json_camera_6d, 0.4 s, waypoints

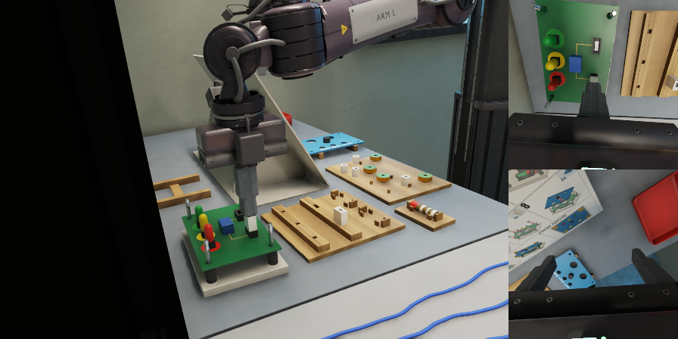R 27 -276 1025, 9 93 35, 10 -36 93, 110. L -8 51 530, 9 93 35, 94 -20 28, 0. Base. Camera 322, -9 -93 -36
{"right": {"position": [0.027, -0.276, 1.025], "rotation": [-0.990, 0.047, 0.130, 0.104, -0.363, 0.926], "gripper": 0.110}, "left": {"position": [-0.008, 0.051, 0.530], "rotation": [-0.331, -0.305, 0.893, 0.939, -0.195, 0.282], "gripper": 0.000}, "base": [0.000, 0.000, 0.000]}

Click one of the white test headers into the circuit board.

{"right": {"position": [0.024, -0.274, 1.022], "rotation": [-0.990, 0.050, 0.131, 0.104, -0.367, 0.924], "gripper": 0.110}, "left": {"position": [-0.002, 0.041, 0.528], "rotation": [-0.336, -0.311, 0.889, 0.937, -0.207, 0.282], "gripper": 0.024}, "base": [0.000, 0.000, 0.000]}
